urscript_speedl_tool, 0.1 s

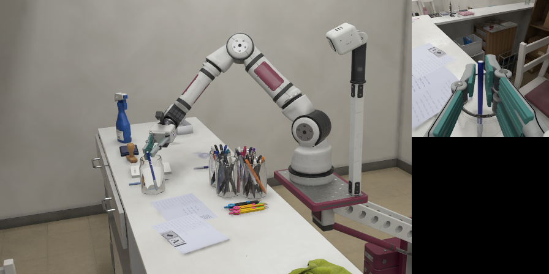R -217 582 1741, -30 25 -92, -95 1 31, 13. Camera 727, -1 30 96, 100 5 0

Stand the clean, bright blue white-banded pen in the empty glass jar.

speedl(in_tool([0.000, 0.000, 0.000, 0.00, 0.00, 0.00]), a=5)
rq_move(210)
